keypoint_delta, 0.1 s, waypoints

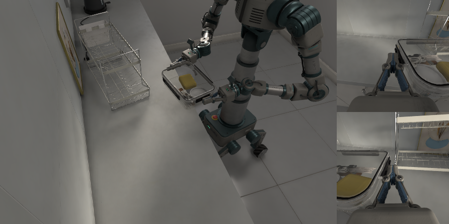R 24 837 1058, -80 8 -60, -60 -1 80, 0. L 170 838 805, -92 6 -38, -38 -1 93, 0. Base. Camera 1778, 0 75 66, 100 0 0

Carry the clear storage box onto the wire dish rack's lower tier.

R503498495500501500500501500 L498499505498501503498500503 B500495500
